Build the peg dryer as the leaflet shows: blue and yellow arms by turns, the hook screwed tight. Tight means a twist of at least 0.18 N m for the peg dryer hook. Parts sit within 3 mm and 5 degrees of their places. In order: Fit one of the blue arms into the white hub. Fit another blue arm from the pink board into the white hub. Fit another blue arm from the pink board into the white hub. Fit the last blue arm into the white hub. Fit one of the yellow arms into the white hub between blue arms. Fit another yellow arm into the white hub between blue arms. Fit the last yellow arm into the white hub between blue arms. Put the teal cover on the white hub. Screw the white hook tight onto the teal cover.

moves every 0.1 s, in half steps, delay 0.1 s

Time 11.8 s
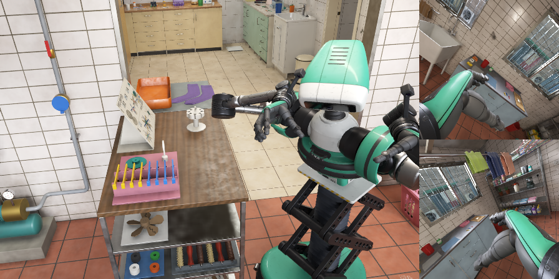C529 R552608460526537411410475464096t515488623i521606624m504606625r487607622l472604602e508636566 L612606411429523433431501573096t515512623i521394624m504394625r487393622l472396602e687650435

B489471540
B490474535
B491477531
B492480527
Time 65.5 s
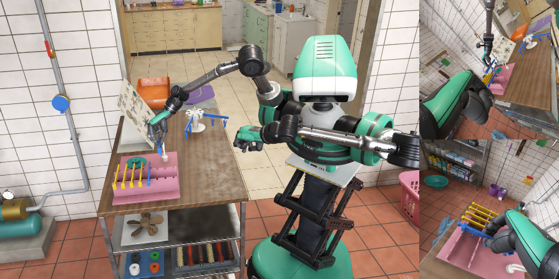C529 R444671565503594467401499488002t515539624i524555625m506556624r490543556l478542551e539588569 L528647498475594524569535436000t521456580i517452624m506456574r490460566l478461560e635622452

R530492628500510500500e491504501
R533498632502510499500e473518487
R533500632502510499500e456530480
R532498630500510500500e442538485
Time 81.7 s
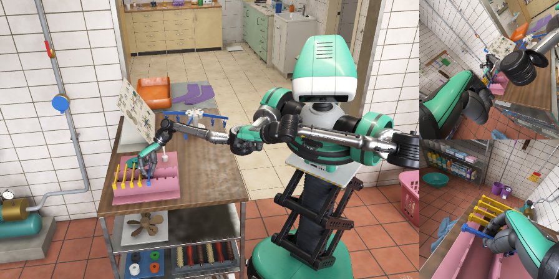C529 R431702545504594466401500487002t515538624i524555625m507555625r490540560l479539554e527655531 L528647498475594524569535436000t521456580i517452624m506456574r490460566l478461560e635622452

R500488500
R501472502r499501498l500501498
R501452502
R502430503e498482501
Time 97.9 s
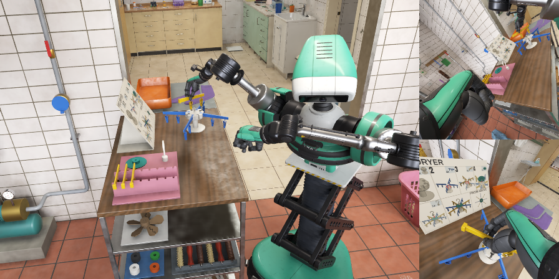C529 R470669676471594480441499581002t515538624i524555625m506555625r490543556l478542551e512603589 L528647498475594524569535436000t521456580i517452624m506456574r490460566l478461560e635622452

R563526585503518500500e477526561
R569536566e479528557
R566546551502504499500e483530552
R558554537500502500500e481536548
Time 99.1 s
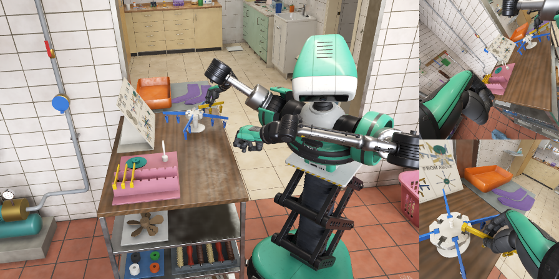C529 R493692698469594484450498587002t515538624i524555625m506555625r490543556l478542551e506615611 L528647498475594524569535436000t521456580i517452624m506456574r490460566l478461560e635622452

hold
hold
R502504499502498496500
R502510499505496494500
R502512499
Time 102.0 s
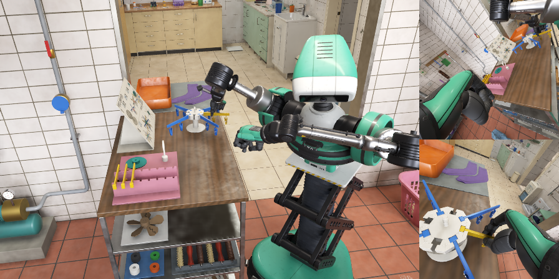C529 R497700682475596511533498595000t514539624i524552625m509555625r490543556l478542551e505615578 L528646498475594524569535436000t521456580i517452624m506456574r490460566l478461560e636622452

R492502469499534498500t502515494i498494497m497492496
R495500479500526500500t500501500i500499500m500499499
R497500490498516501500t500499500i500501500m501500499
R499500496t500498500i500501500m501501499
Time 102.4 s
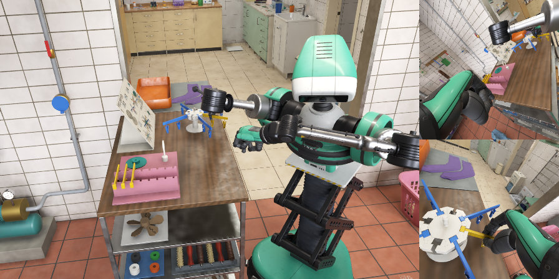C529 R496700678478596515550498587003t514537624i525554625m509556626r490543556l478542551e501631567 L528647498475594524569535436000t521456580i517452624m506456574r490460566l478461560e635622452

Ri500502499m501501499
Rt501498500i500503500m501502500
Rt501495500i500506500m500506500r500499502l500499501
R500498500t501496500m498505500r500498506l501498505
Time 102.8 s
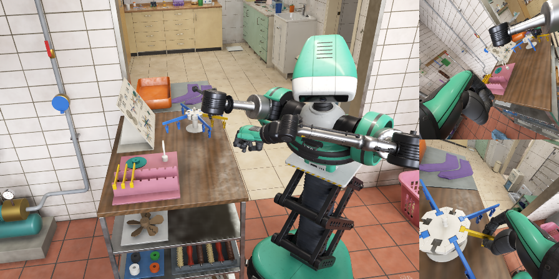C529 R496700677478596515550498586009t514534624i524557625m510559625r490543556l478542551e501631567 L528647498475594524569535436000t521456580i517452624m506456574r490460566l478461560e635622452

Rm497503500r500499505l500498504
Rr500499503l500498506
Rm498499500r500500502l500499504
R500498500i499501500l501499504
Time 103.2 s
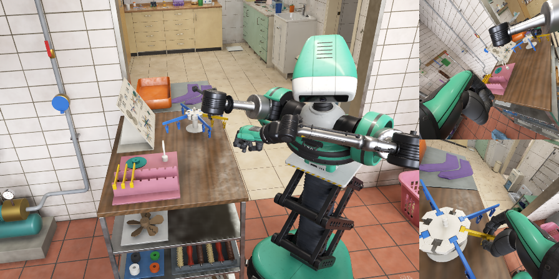C529 R496700677478596515550498586014t515532624i524560625m507562625r490541561l478539557e501631567 L528647498475594524569535436000t521456580i517452624m506456574r490460566l478461560e635622452

R500490500r500500502
R500478500r500500502
R500460500
R500444497r500500502
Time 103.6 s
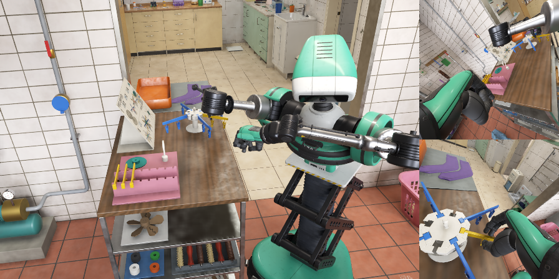C529 R496696677478596515550498586015t515532624i523561625m506562625r490541564l479539559e502631566 L528647498475594524569535436000t521456580i517452624m506456574r490460566l478461560e635622452

R495438489500494500500
R489440478500488500500r500500502e520478473
R479454464500480500500r500499501e529470465
R472470451500474500500e537466459
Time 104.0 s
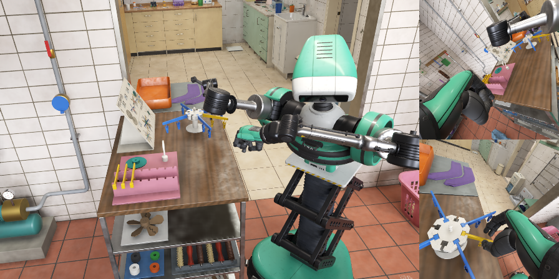C529 R493684673477596513544498590015t515532624i523561625m506561625r490541566l479539559e506627561 L528647498475594524569535436000t521456580i517452624m506456574r490460566l478461560e635622452

R464486440501468502500e545464453
R459498433501462502500e547466456
R457500430500460503500e551460461
R457500430498460501500e553458467
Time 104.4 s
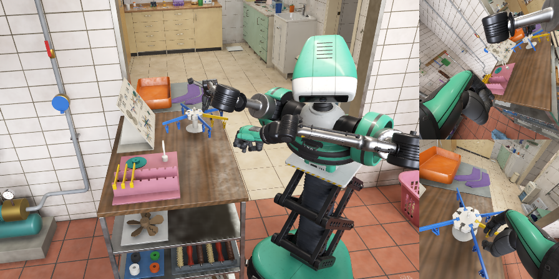C529 R485683660473596507520498598015t515532624i523561625m506561625r490540566l479539559e515620552 L528646498475594524569535436000t521456580i517452624m506456574r490460566l478461560e635622452

R457502430498460501500e552460473
R456502428500460503500e553456482
R456500428500462503500e559438500
R457500430498462501500e563422519
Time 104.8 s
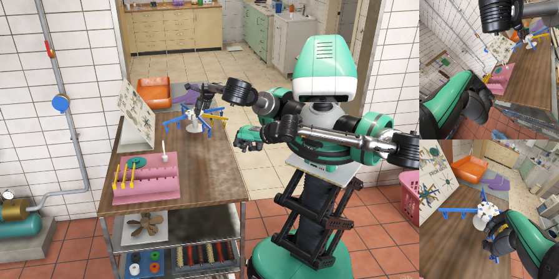C529 R476683645471596500492498600015t515532624i523561625m506561625r490540566l479539559e526610548 L528646498475594524569535436000t521456580i517452624m506456574r490460566l478461560e635622452

R458502431498460501500e564416541
R457502430498460501500e561416557
R457502430498460501500e555422569
R454500429497460502500e544434575
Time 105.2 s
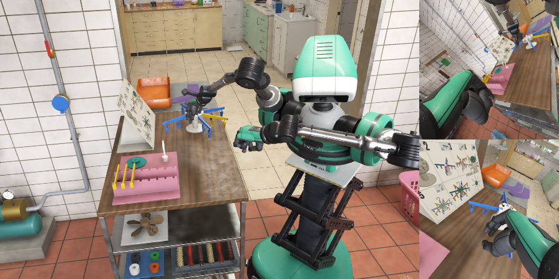C529 R468683630472596491465499594015t515532624i523561625m506561625r490540566l479539559e538594558 L528646498475594524569535436000t521456580i517452624m506456574r490460566l478461560e635622452

R455502431497460502500e532448576
R455502431498460501500e524460574
R454500429498460501500e514472564
R454500429497460502500e501486543
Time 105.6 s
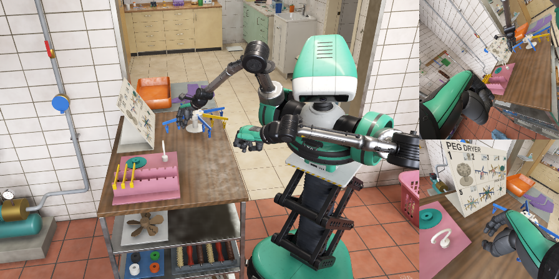C529 R458683615475595482440499580015t515532624i523561625m506561625r490540566l479539559e543586571 L528647498475594524569535436000t521456580i517452624m506456574r490460566l478461560e635622452

R454500429497462502500e492496523
R454498429497462502500e485502510
R455500427497460502500e478510494
R454500429497460502500e473518475
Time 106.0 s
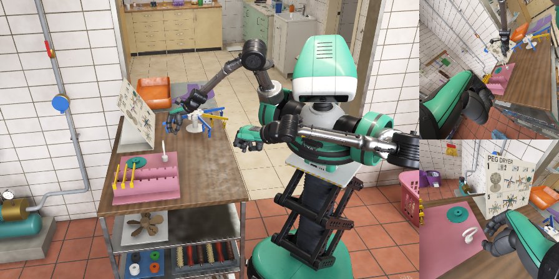C529 R450684600480594474421500561015t515532624i523561625m506561625r490540566l479539559e540587572 L528646498475594524569535436000t521456580i517452624m506456574r490460566l478461560e635622452

R454498429498460501500e469528461
R453498428498460501500e467534457
R453500428498460501500e467528474
R453502428496460501500
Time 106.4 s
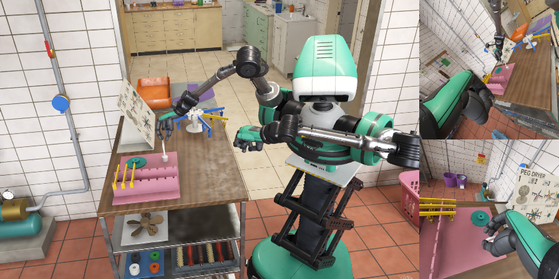C529 R441684585487594469407499536015t515532624i523561625m506561625r490540566l479539559e534593565 L528647498475594524569535436000t521456580i517452624m506456574r490460566l478461560e635622452

R454500429496460501500
R454500429497460500500
R454502429497462500500e463524510
R453504428497462500500e459526512
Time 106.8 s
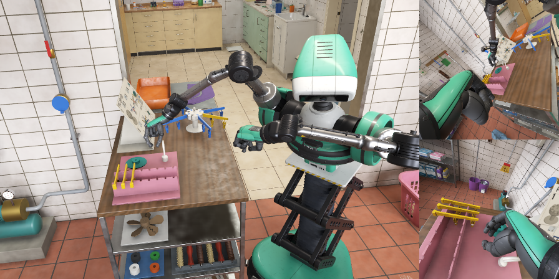C529 R432684571497594465400500509015t515532624i523561625m506561625r490540566l479539559e526597566 L528647498475594524569535436000t521456580i517452624m506456574r490460566l478461560e636622452

R453506428498466501500e459530508
R453510428498472501500
R456520428498482501500
R456526428498488501500
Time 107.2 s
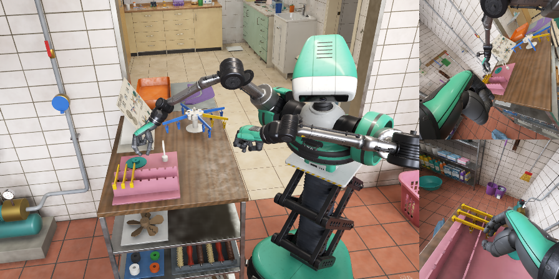C529 R423686556504593464401500489015t515532624i523561625m506561625r490540566l479539559e518604565 L528647498475594524569535436000t521456580i517452624m506456574r490460566l478461560e636622452

R459530433
R465528441
R475522459e483530490
R485514472
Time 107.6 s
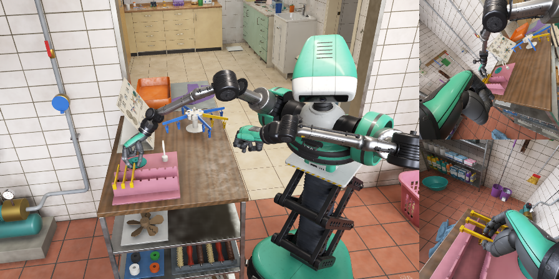C529 R416692544505593464401500486015t515532624i523561625m506561625r490540566l479539559e513613561 L528647498475594524569535436000t521456580i517452624m506456574r490460566l478461560e635622452

R492506489
hold
R500500500
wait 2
R499520498
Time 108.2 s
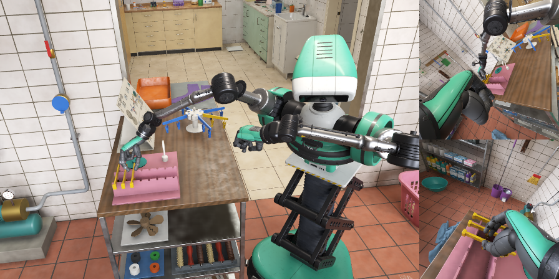C529 R414693542505593464401500487015t515532624i523561625m506561625r490540566l479539559e512615561 L528647498475594524569535436000t521456580i517452624m506456574r490460566l478461560e635622452

R499540498
R499548498
R499538498
R500522500
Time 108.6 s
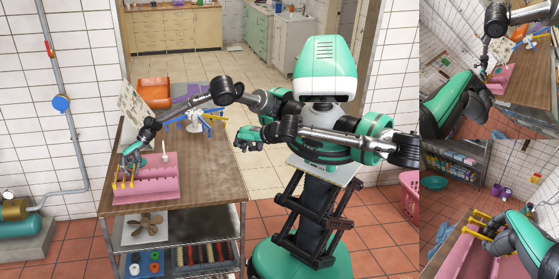C529 R414699542504593464401499487014t515532624i523561625m506559624r490540566l479539559e510618561 L528647498475594524569535436000t521456580i517452624m506456574r490460566l478461560e635622452

Rt500504500i500497500m500498501
Ri500497501m500497501
Rt500504500m500498501
Rt500504500i500496500m500503501
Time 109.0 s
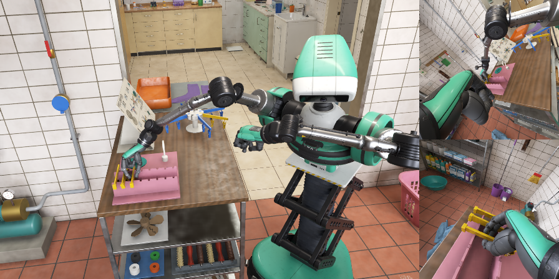C529 R414701542504593464401499487008t515535624i523559625m506556625r490540566l479539559e510619561 L528647498475594524569535436000t521456580i517452624m506456574r490460566l478461560e635622452

Rt500504501i500494500
Rt500504500
R500502500t500501500i500497500m500501501
Rt500504498i499497498m500498500
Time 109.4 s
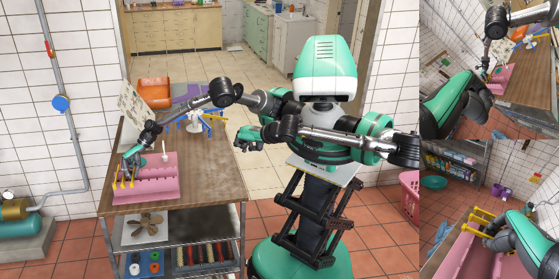C529 R414701542504593464401499487004t515538625i524556626m506557625r490540566l479539559e510619561 L528646498475594524569535436000t521456580i517452624m506456574r490460566l478461560e635622452

Rt501509497i499495498m500497499r500500498l500501498
Rt501512496i499494497m500496498r500500497l501500497
hold
Rt501512496m499495498r500500497l501500497
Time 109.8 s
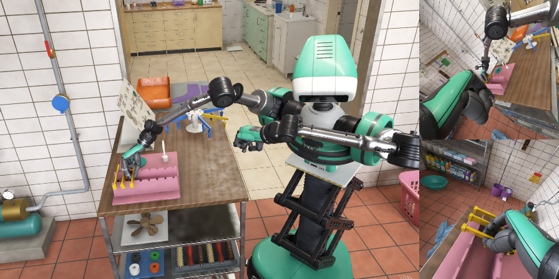C529 R414702542504593464401500487002t515538624i524555626m506555624r491540564l479539557e510619561 L528647498475594524569535436000t521456580i517452624m506456574r490460566l478461560e635622452

Ri498494498r500500497
Rl500500498
Rr499500497l500500498
R500500500
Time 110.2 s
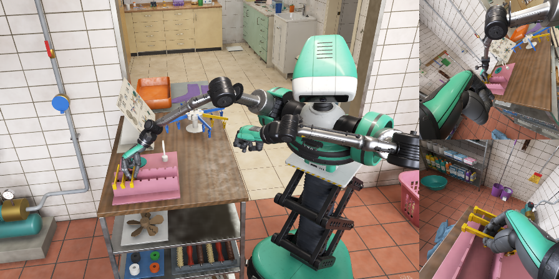C529 R414702542504593464401500487002t515539624i523555626m506555625r490540560l479539554e510619561 L528647498475594524569535436000t521456580i517452624m506456574r490460566l478461560e635622452

R500492500
R500482500r500501498l500501498
R500460500
R501438502e516474501
R503416505t501508498i499495499m500497499r500501499l500501499e522464504
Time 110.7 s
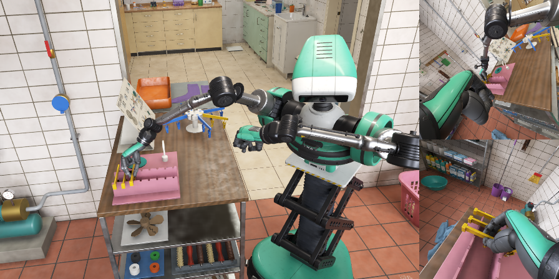C529 R414697542505593464401500487002t515539624i523555626m506555625r490540557l479540552e512616560 L528647498475594524569535436000t521456580i517452624m506456574r490460566l478461560e635622452

R506406515
R513406532i499495498r500502499l500501500
R520416552t501509497m500496498l500501500
R530436577t501510497e527450530
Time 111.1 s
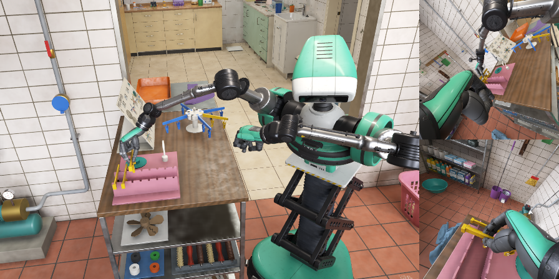C529 R416679546504593464401500487002t515538625i523555626m506556625r490542557l478541551e517607562 L528647498475594524569535436000t521456580i517452624m506456574r490460566l478461560e635622452

R539452595499502498500t501511496i499494498m500495498e526448540
R546468612499506498500t501511496e528450546
R550482622500508500500r499501499e528456546
R552492628502510499500m500495497e526460550
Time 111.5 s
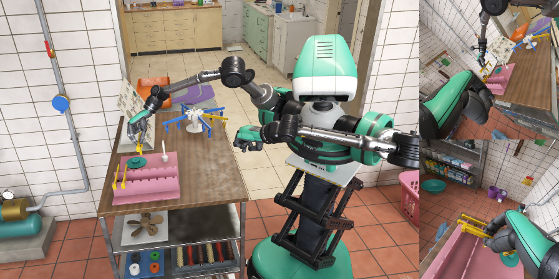C529 R424670566503593463401499490002t515539624i523555626m506556625r490542556l478542551e523597571 L528647498475594524569535436000t521456580i517452624m506456574r490460566l478461560e635622452

R553496629502512499500e520472538
R556498632502512499500e510486517
R557500631503512500500e497506495
R554498631503512500500e480520485
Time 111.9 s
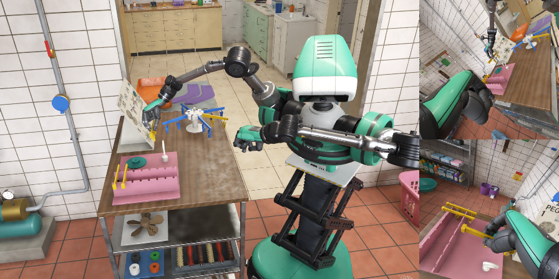C529 R434669592500593463400499498002t515539624i523555626m506556625r490543556l478542551e526593575 L528646498475594524569535436000t521456580i517452624m506456574r490460566l478461560e635622452

R554500631502512499500e467528492
R554496631500512500500e463526510
R556498632501512502500e463524527
R556498632503512500500e463522541
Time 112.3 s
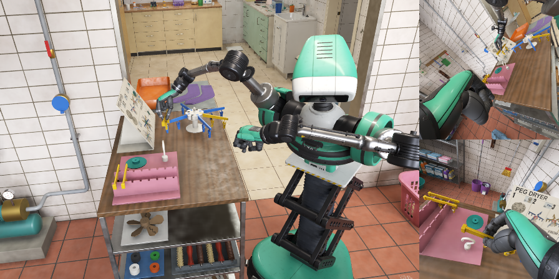C529 R445669618496593464400499507002t515539624i523555626m506556625r490543556l478542551e519598577 L528647498475594524569535436000t521456580i517452624m506456574r490460566l478461560e635622452

R556498632502512499500e462524554
R556498632502512499500e467520568
R554500631502512499500e465528572
R554498631501512502500e473526579
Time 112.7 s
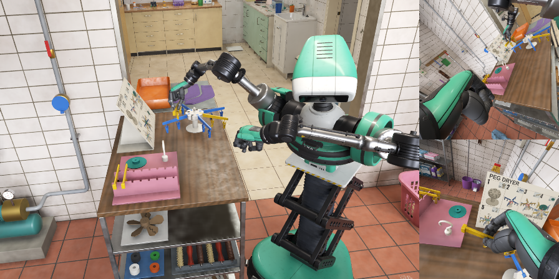C529 R456668645493594465401498515002t515539624i523555626m506556625r490543556l478542551e512603589 L528647498475594524569535436000t521456580i517452624m506456574r490460566l478461560e635622452

R556500630501512502500t502510497m499495498e473536583
R556500630501512502500t502511496e478542590
R552504628502512499500e478556592
R547510621502510499500e487556595
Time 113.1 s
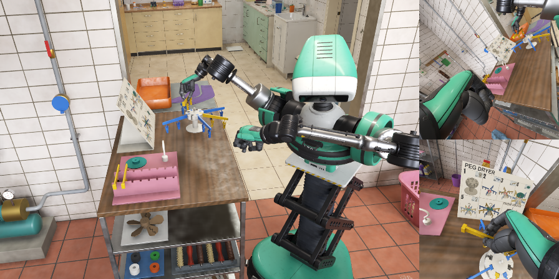C529 R467668672490594467403497523002t515539624i523555626m506555625r490543556l478542551e507612607 L528647498475594524569535436000t521456580i517452624m506456574r490460566l478461560e635622452

R543520615502508499500e494564595
R537534604501506502500e502566592
R532546593e506576584
R525554576e512568572
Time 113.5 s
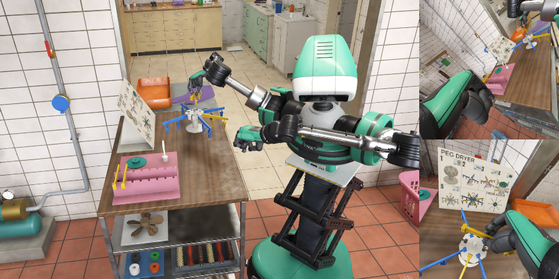C529 R475673695488594468404498528002t515539624i523555626m506555625r490543556l478542551e507625626 L528647498475594524569535436000t521456580i517452624m506456574r490460566l478461560e636622452

R519560560e513566559
R511560543e510556542
R509560530
R506552518
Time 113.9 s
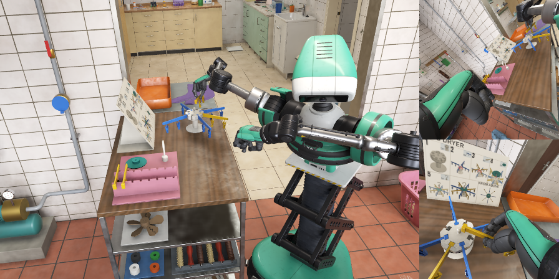C529 R479685706488594468404497528002t515539624i523555626m506555625r490543556l478542551e510637636 L528646498475594524569535436000t521456580i517452624m506456574r490460566l478461560e636622452

R503540510t501507498i499495498m500496498
R501522504
R501512502
Ri499496499
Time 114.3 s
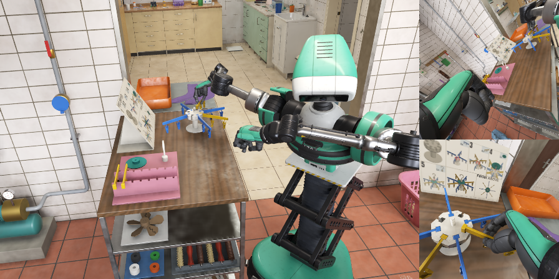C529 R479693708488594468404497529002t515538624i523554625m506555625r490543556l478542551e511639638 L528647498475594524569535436000t521456580i517452624m506456574r490460566l478461560e635622452

hold
hold
R498500501500504497500
R496504501500506497500
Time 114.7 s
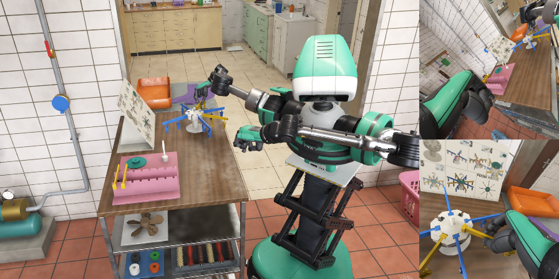C529 R479693708487594468404497529002t515538624i523555626m506555625r490543556l478542551e510639638 L528647498475594524569535436000t521456580i517452624m506456574r490460566l478461560e635622452

R496506501500506497500
R498508501
R501508502
R500508500
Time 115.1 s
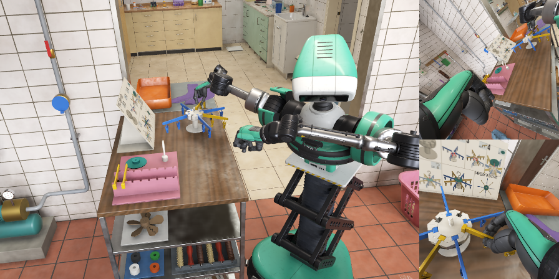C529 R479695709488594468405499532002t515538624i523555626m506555625r490543556l478542551e510639637 L528647498475594524569535436000t521456580i517452624m506456574r490460566l478461560e635622452

R500504500
hold
hold
R500506500504500499500t502513495i499493497m500494497r500500501
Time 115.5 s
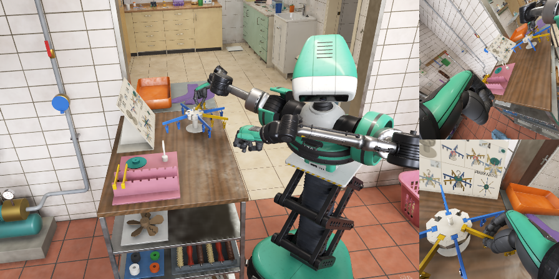C529 R479695709488594469405499532002t515538624i523555626m506555625r490543556l478542551e510639637 L528647498475594524569535436000t521456580i517452624m506456574r490460566l478461560e635622452

R500514500508500497500t503520492i498490495m500492496
R500520500i498490496m499491496
R502518499m499491496
R504512499500506500500r500500499
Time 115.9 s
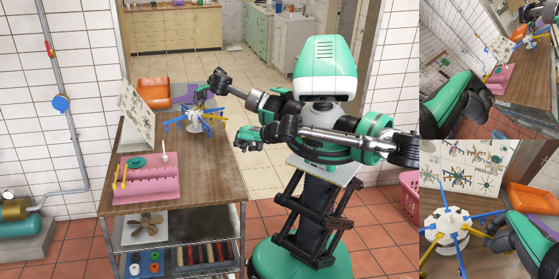C529 R479699708489595472405499532001t515539624i523554625m506555625r490543557l478542551e510639636 L528647498475594524569535436000t521456580i517452624m506456574r490460566l478461560e635622452

R507502500501512502500i498490496
R512498499503522500500
R518498497502532499500
R520498493500542500500
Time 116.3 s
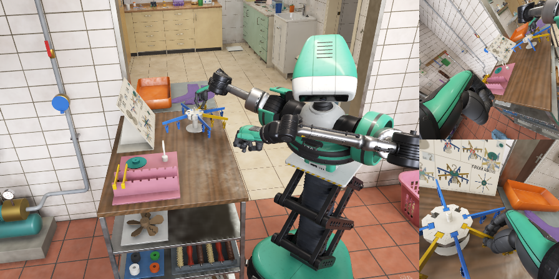C529 R480699708486596474409498542001t515539624i523554625m506555625r490543556l478542551e508635632 L528647498475594524569535436000t521456580i517452624m506456574r490460566l478461560e635622452

R525498490500548500500
R528498487500552500500t504520492m499490495
R533498484500552500500m499489494e488460445
R534498478500552500500t505523490i498490495m499488493
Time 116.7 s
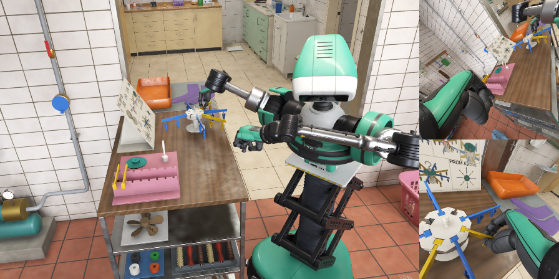C529 R485700707478595480429498570001t514539624i523553625m506556625r490543556l478542551e504627622 L528647498475594524569535436000t521456580i517452624m506456574r490460566l478461560e635622452

R536498474500552500500t505526489i498489495m500486493
R532498469500550500500t505527488i498488495m500486493
R531500468499550498500
R528498463499552498500m497486492
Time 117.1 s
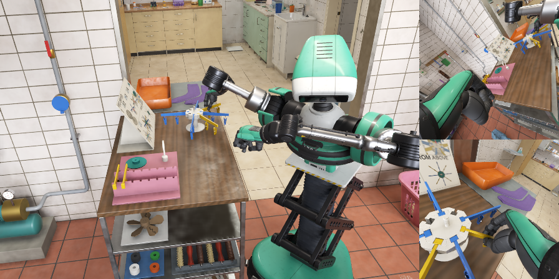C529 R492700701472595489458498591000t515539624i524553625m509556625r490543556l478542551e502621609 L528646498475594524569535436000t521456580i517452624m506456574r490460566l478461560e635622452

R524498461500552500500e499474427
R519498457500550500500e503476429
R513500456500550500500e509474430
R507500455499552498500
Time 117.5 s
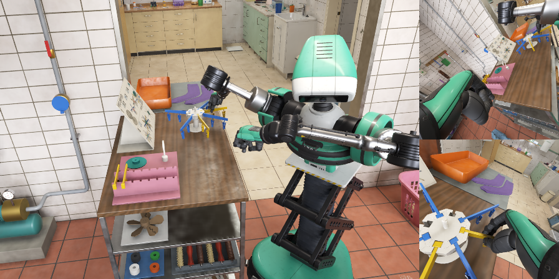C529 R496699694470595499493499600000t514539624i525553625m508556625r490543556l478542551e503617594 L528646498475594524569535436000t521456580i517452624m506456574r490460566l478461560e635622452

R505500455497552500500t506527488
R498498460498546501500
R494498465501540502500e503506446
R489498468501536502500e477562423
